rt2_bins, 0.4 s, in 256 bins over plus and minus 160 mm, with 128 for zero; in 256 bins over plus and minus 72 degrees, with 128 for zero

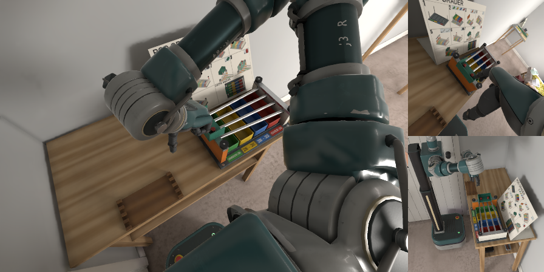R 338 -132 242, -2 7 -100, 35 -93 -7, 90, tips 15 -6 124, 24 99 126, 6 99 125, -10 41 66, -21 39 60. Base. Head -32 59. Camera 111 -39 630, 44 -27 -85, -53 -85 0

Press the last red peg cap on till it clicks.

1 128 128 128 128 128 128 17 128 128 128 128 128 128 128 128 128 128 128 128 128 128 128 128 128 128 128 128
